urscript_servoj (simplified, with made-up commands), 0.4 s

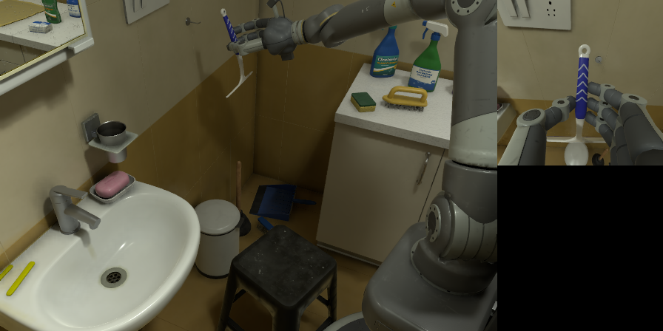R joints 56 24 32 100 77 37 -35, 773 -199 969, 91 24 -34, 26 -97 0, 15, tips 0 -18 175, 30 20 177, 0 20 178, -30 20 177. Torso joints 503. Camera 19 691 1455, 49 -62 -61, -77 -63 2
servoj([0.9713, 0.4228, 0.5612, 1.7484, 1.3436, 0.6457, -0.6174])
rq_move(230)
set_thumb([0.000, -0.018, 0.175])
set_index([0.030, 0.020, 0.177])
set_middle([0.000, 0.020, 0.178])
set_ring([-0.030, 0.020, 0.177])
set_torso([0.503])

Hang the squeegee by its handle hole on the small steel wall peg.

servoj([0.9380, 0.4627, 0.5382, 1.6915, 1.2808, 0.6306, -0.5512])
rq_move(254)
set_thumb([0.000, 0.001, 0.167])
set_index([0.030, 0.009, 0.174])
set_middle([0.000, 0.009, 0.174])
set_ring([-0.030, 0.009, 0.174])
